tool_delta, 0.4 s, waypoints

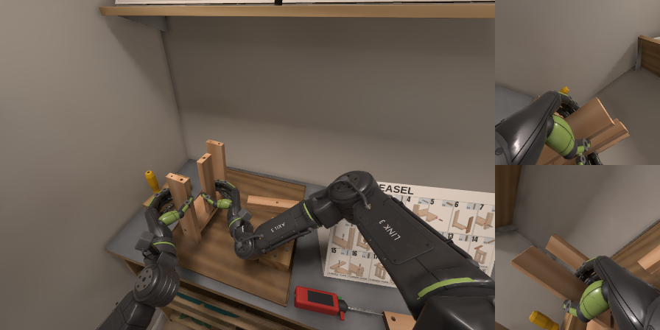R -121 467 470, -89 -7 45, 45 -4 89, 43, tips 20 17 124, 22 75 125, 5 75 125, -12 74 122, -28 87 110. L -189 407 386, 42 0 91, 91 1 -42, 53, tips 15 -12 124, 21 -80 125, 4 -81 125, -12 -81 122, -27 -76 109. Base. Head -13 38. Camera 633, 0 61 79, 100 0 0

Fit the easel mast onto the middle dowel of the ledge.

R482497497500498502485t500551478i498470490m500484495r500492498l500501500 L500500500500500500485t504447480i499531492m500517496r500507500l500500500 B500500500
